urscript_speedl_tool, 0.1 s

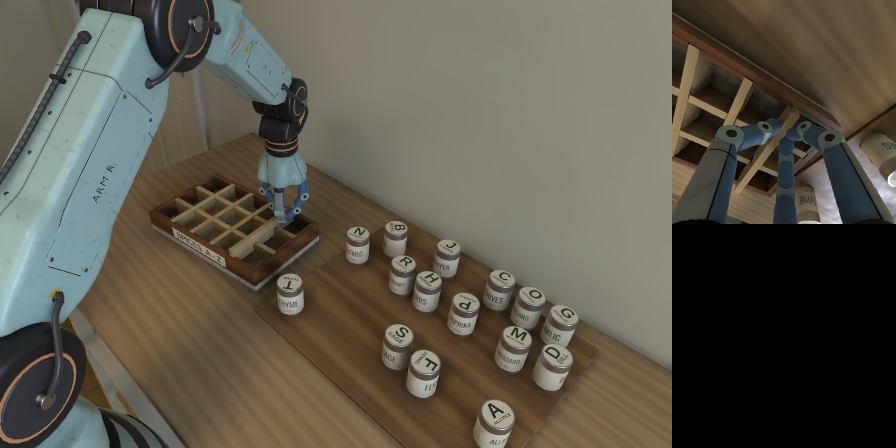R -97 614 808, -3 100 1, 81 3 -58, 4, tips 0 -13 146, 4 7 144, -6 7 144. Base. Camera 678, 1 62 79, 100 -1 0

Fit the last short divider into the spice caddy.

speedl(in_tool([0.006, 0.011, 0.014, 0.00, 0.00, 0.00]), a=5)
rq_move(214)
set_thumb([0.000, 0.000, 0.000])
set_index([0.000, 0.000, 0.000])
set_middle([0.000, 0.000, 0.000])
set_base([0.000, 0.000, 0.00])
